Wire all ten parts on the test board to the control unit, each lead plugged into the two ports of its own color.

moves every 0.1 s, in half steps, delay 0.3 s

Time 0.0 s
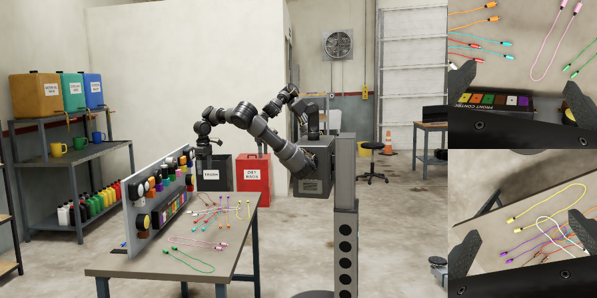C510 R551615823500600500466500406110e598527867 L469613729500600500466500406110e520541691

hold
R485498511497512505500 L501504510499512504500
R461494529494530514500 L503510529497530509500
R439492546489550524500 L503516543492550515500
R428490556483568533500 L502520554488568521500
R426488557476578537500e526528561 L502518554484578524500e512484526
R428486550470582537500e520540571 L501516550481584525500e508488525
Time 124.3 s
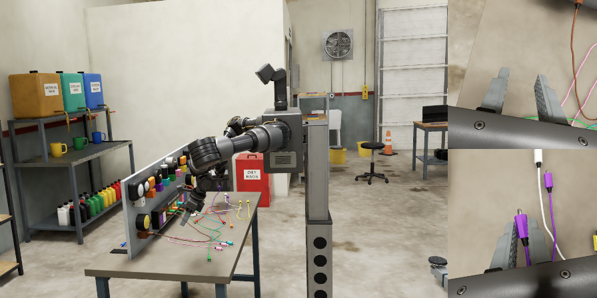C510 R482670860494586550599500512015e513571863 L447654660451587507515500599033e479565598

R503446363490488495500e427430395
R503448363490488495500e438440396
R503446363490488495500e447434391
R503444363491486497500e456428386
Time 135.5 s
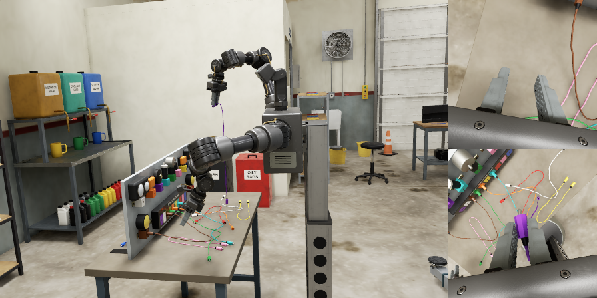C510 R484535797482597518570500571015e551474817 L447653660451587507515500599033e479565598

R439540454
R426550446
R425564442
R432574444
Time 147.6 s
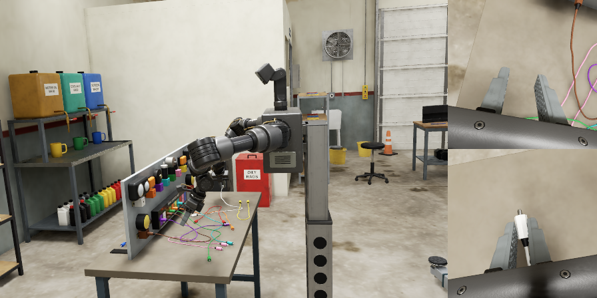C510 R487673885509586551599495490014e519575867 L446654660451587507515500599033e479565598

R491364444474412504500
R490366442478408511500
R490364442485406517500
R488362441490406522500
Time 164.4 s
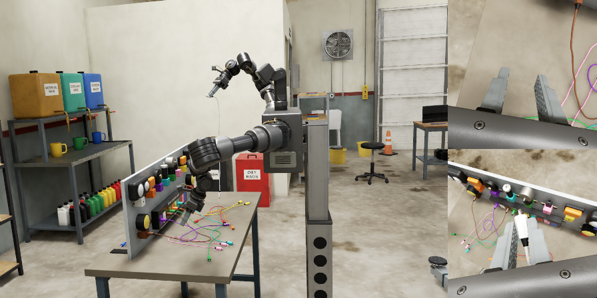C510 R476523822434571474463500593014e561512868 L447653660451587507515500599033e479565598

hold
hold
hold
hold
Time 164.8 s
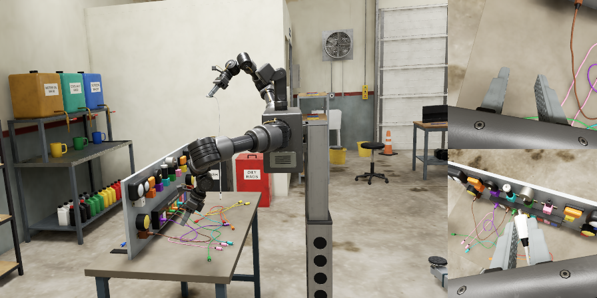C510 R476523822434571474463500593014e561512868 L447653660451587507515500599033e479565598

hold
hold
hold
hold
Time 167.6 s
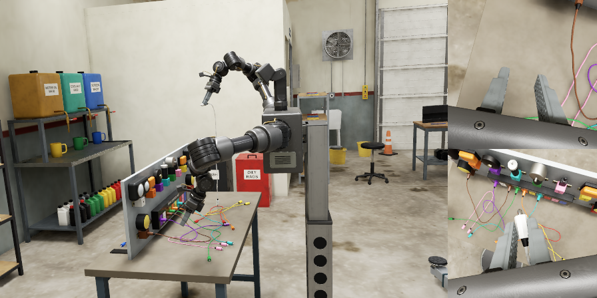C510 R468534798455588485468500595014e547494850 L446654660451587507515500599033e479565598

R470548405505508477500e431480394
R471550407504508480500
R470556411504510480500
R471560415503510482500
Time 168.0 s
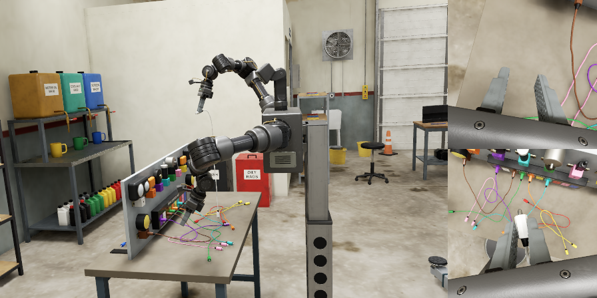C510 R462543779469595492474499597014e532486830 L446653660451587507515500599033e479565598

R472564417503510484500
R472568417502510487500
R472570419501510491500
R470572419500512494500
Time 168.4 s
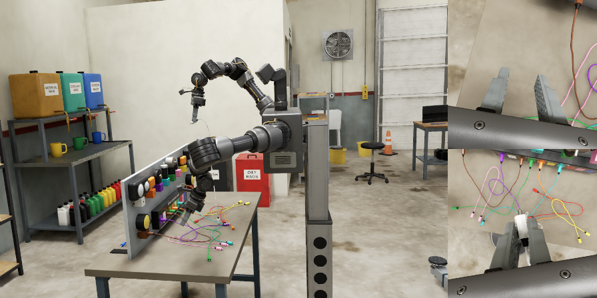C510 R457553763481598496480500598014e517487810 L447653660451587507515500599033e479565598

R471574421501512496500
R470578426501510496500
R473584433500510500500
R476590443499510503500
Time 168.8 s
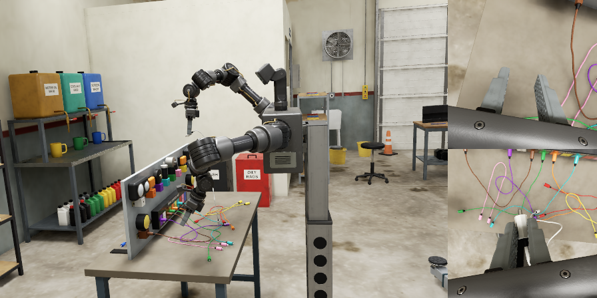C510 R451567747488599499487500599014e504494794 L447653660451587507515500599033e479565598

R480596456499512504500e461556468
R484602469498510507500e460560481
R488608483499510509500e459566496
R491612492499510511500
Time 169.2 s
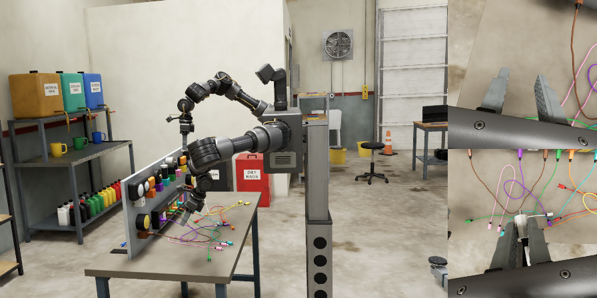C510 R445583733489599500494499600014e494505781 L446654660451587507515500599033e479565598

R490610503500510513500
R490612509500510515500
R490612516501510516500
R491608518502510518500
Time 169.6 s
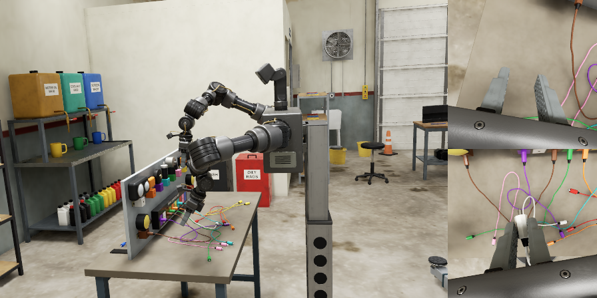C510 R442607729483599501502500600014e487518778 L447653660451587507515500599033e479565598

R490608522502510518500
R489608524502508518500
R488606527502508520500
R488606529502508520500e483594505
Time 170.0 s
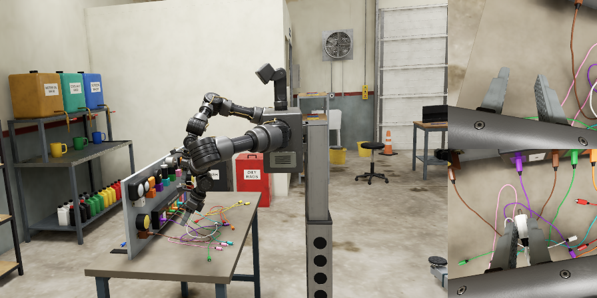C510 R440630732472596503509500600014e481532779 L447653660451587507515500599033e479565598

R488606527503508522500e487606511
R482606529503506522500e490614516
R474604529503506522500e498616515
R463594528505506522500e505614515
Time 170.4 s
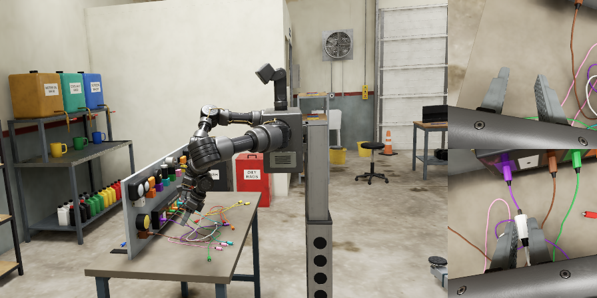C510 R438651737460592506515500599014e477548780 L447654660451587507515500599033e479565598

R445574526504504520500e508590506
R433546521504502518500e509564501
R436522516502502512500e507540508
R453508511e504524507
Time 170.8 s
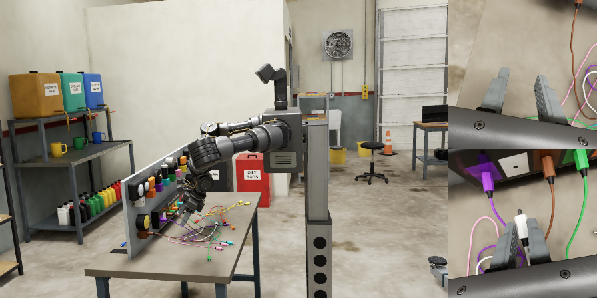C510 R432671742448585511519500598014e476571783 L447654660451587507515500599033e479565598

R475500506
hold
R498498501
hold
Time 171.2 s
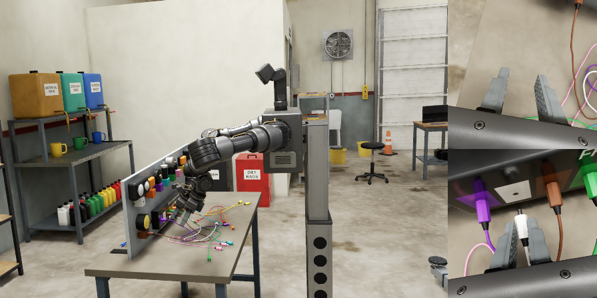C510 R422676745443581512521500598014e477581783 L446653660451587507515500599033e479565598

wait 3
R501500502
hold
R501500502
hold
hold
R490498501501500502500
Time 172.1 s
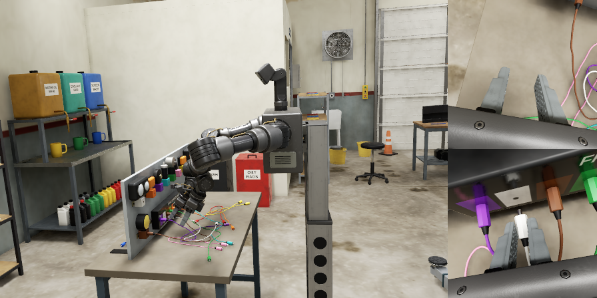C510 R420676745443581512520500598014e477581784 L447653660451587507515500599033e479565598

R482496502501500504500
R480498502
R482500504
R483500505
R480498504
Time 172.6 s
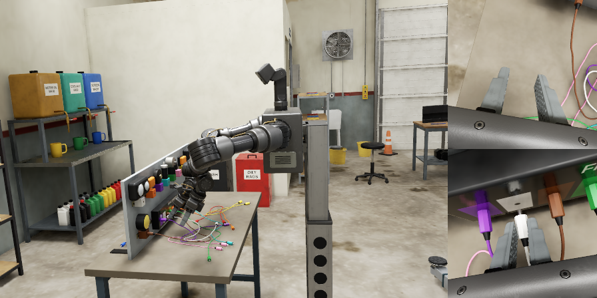C510 R418675746441580512520500598014e477581783 L447653660451587507515500599033e479565598

R473496507499500504500
R463498510500500508500e503510501
R463498510e503516503
R465498509502500508500e503516503
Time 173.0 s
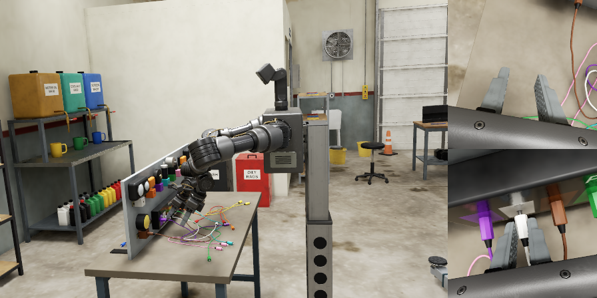C510 R416675746442581512520500598014e478581782 L447653660451587507515500599033e479565598

hold
R473498507
R487498504499502504500
R503500501499502503500
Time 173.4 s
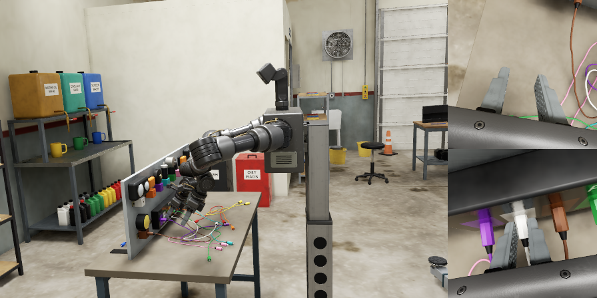C510 R414675746442580512520499598015e478583783 L447653660450586507515500599033e479565598

R504500501
hold
R504500501500500500500
hold
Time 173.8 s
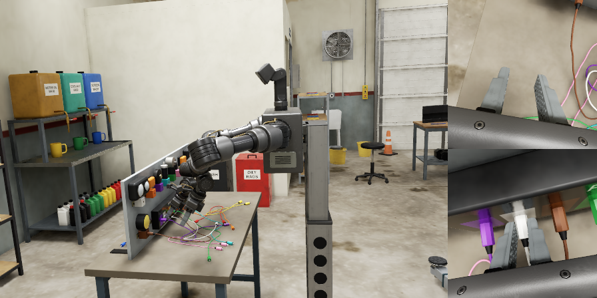C510 R414675746441580512520499598015e478584784 L447653660451587507515500599033e479565598

hold
R500500500500500500500
hold
hold
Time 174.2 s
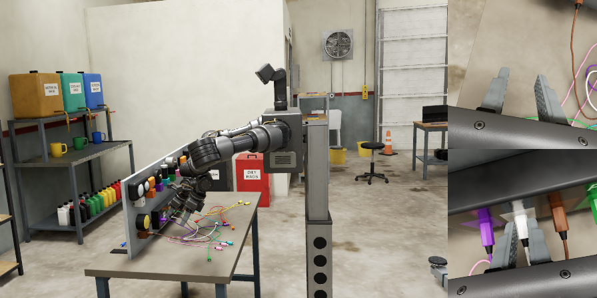C510 R414675746441579512520500598015e478584784 L446653660451587507515500599033e479565598

hold
R500500500
hold
hold
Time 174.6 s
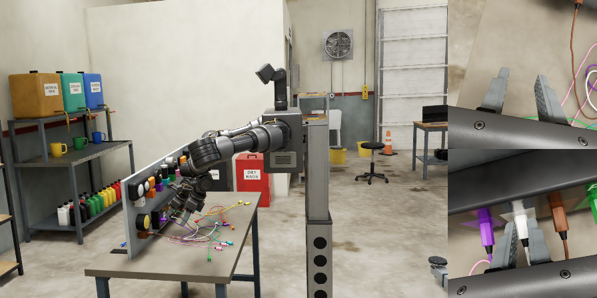C510 R414675746440579512520500598015e478584784 L447653660451587507515500599033e479565598

hold
R500500500500500500512
hold
hold
hold
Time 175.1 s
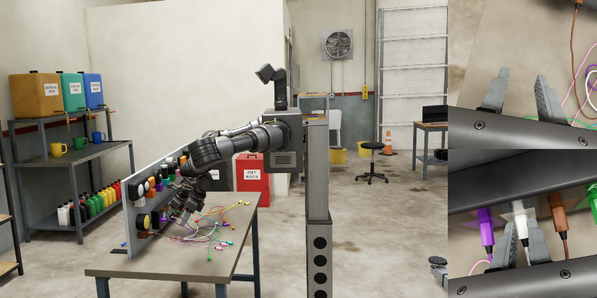C510 R414675746441579512520500598015e478584784 L447653660451587507515500599033e479565598

R504494501 L502500506500502500500
R525472500499500498500 L508506525499506498500
R547450508 L518514551499514496500
R569440539499502496500 L527522580498524492500
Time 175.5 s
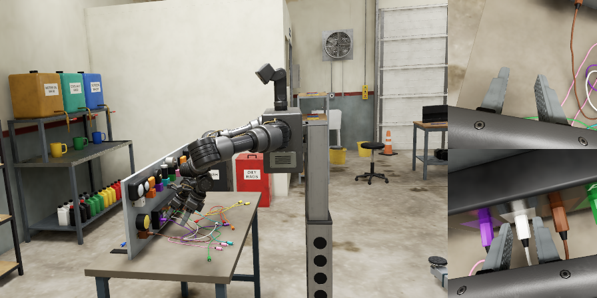C510 R414676746441579512520500598027e478584784 L447653660451587507515500599033e479565598

R578446576499504496506 L533526597497536490500
R579460605498506494500 L536528608497544490500e457522570
R575476619498506492500 L539528611498552492500e465526568
R573482624498508492500 L542530613500558492500e471532562
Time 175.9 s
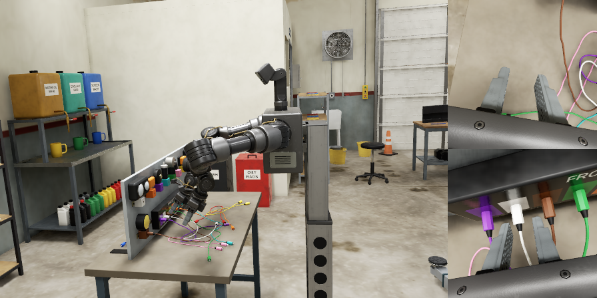C510 R422668748442580512520500598027e477578791 L450656668454588511523500597033e474567605

R573486626497510490500e533472618 L542530613502562493500e479538553
R571486626497510490500e541472617 L542530613506564494500e485538547
R571486626499510490500e550474618 L541528611510566497500
R572488628499510490500e561478621 L542528613511566501500
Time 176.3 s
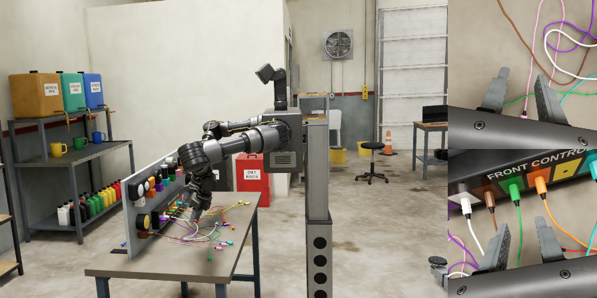C510 R437662770445583513524501597033e480572814 L457662690465591523555500584033e466572618

R571486626497510490500e577478618 L542526613514564504500
R571488626497510490500e588478619 L542528613516562505500
R571486626499508490500 L539528611517558507500
R573486624500508492500 L538530608517552507500
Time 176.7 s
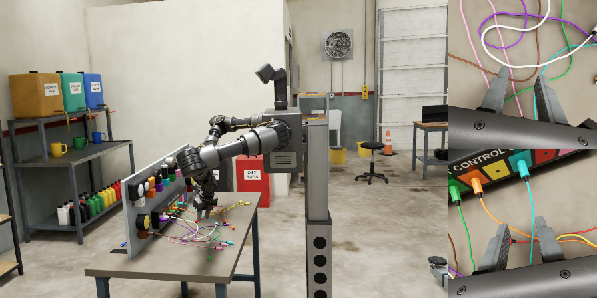C510 R451659795451586515530501595033e489567837 L465668712481590539585495552033e463580629

R569486621498508492500 L534532602517544507500
R565486612498506494500 L527536586515534508500
R556488598498504494500 L520536569513524507500
R542490575 L511534547508514504500
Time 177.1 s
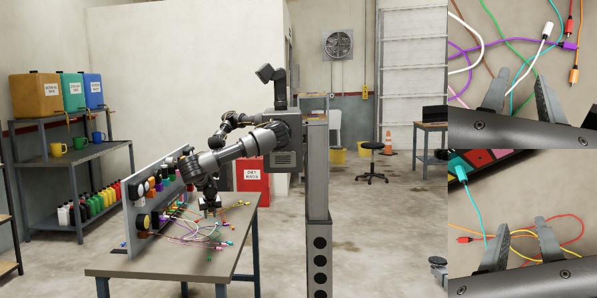C510 R464656816457589516535500594033e509563860 L472673732495586551598495518033e462590641

R529492554501502497500 L505528530505508503500
R515496527 L500518515
hold
hold
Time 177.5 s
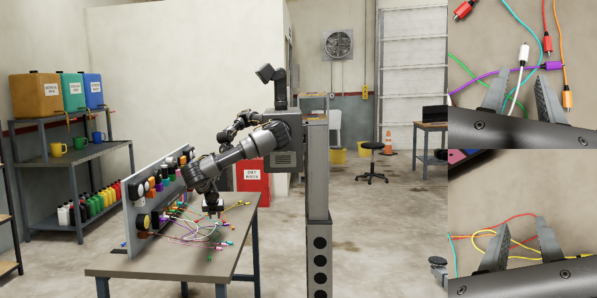C510 R476654838461591516539501592033e533562875 L478680748503581559600499496033e464598651

R500500500 L499500498
hold
hold
R500500500 L504514520492498500494
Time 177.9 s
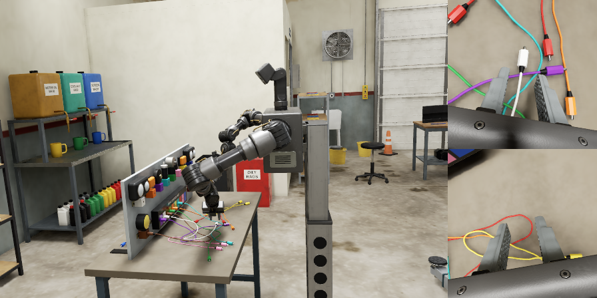C510 R479653843462591517539500592033e537562877 L478683751504580560600500493033e465600653

L506530538484496501500
L506544546481494500500
L502550539484494501500
L502542527
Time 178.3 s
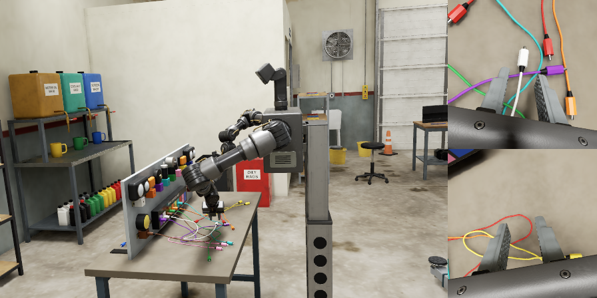C510 R479653843462591517539499592033e537562877 L478683751504580560600500494033e465600655

L501530516
L499514504500500500500
L500506500500500500481
hold
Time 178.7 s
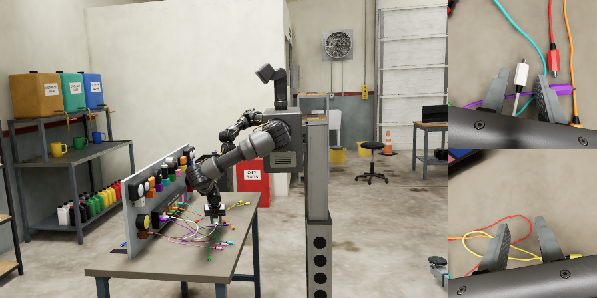C510 R479654843462591517540500592033e537562877 L479692760502586551600500497033e467604670

hold
hold
L500494500
L499468496500498500500
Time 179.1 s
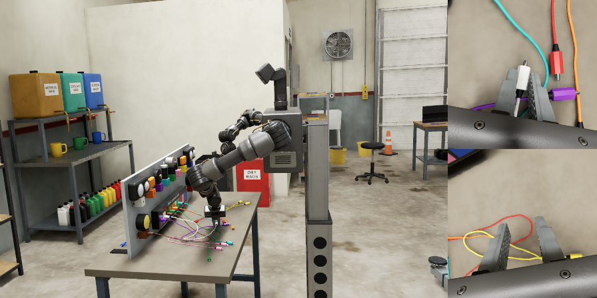C510 R479653843462591517539499592033e537562877 L479695761501586550600500497015e468605671

L493438490497494499500
L480414469496484499500e468438472
Re500494500 L467406443493474498500e465426456
L453412416491464499500
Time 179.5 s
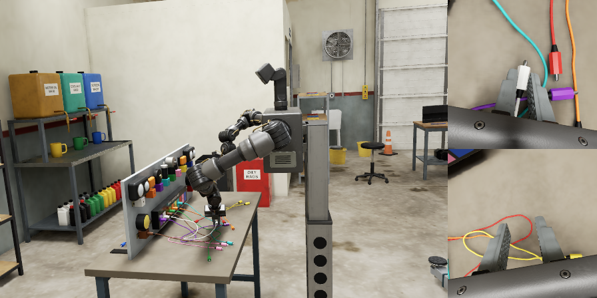C510 R479653843462591517539499592033e537562877 L479693761501586550600500498014e467604670

L443424400491458499500
L436434390492452500500
L433436387492448502500
L433440387494446502500
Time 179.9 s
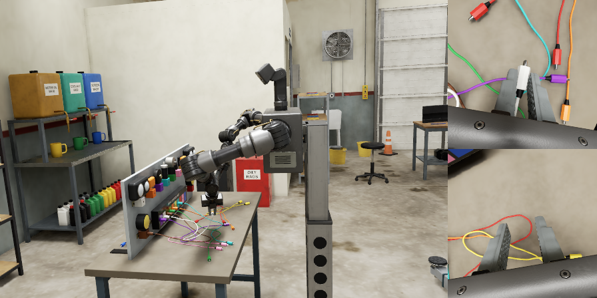C510 R479653843462591517539500592033e537562877 L473675751494588546599499514014e461591662

L432438385495442504500
L434440384498440507500e504436432
L434440384500440508500e508436432
L434440384505442509500e516442424
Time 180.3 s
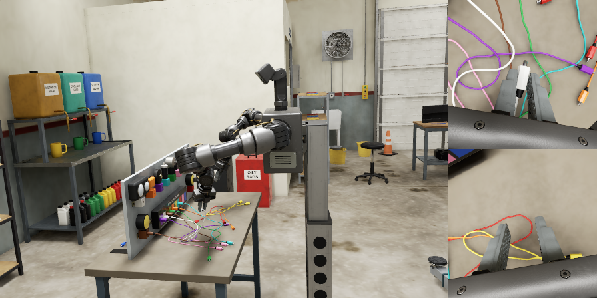C510 R479653843462591517539500592033e537562877 L460662729479590538589501546014e459579646

L432438385506444511500
L430438390508448512500
L421440397508452512500
L405450417510458512500
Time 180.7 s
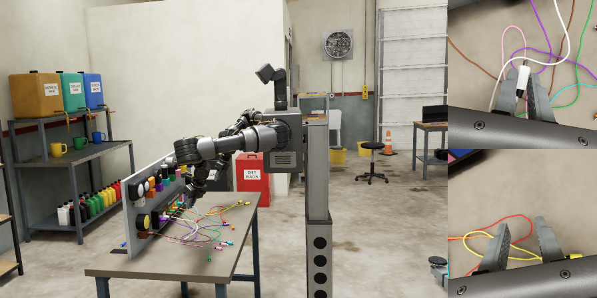C510 R479653843462591517539500592033e537562877 L449652709464589528567504574014e461567631

L390462444510464512500
L386478479507472510500e497498503
L394490502504480507500e488502527
L419498515e482504531
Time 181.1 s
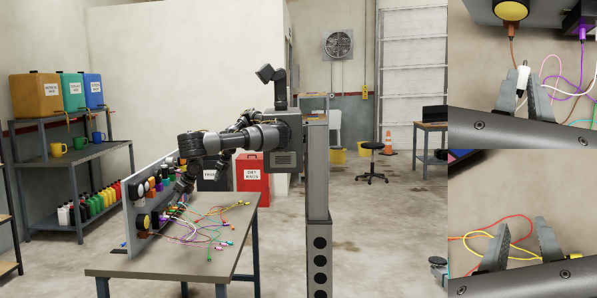C510 R479653843462591517539499592033e537562877 L431638686448583517534503594014e466560616

L446500515e491500524
L473500508
L490500503
hold
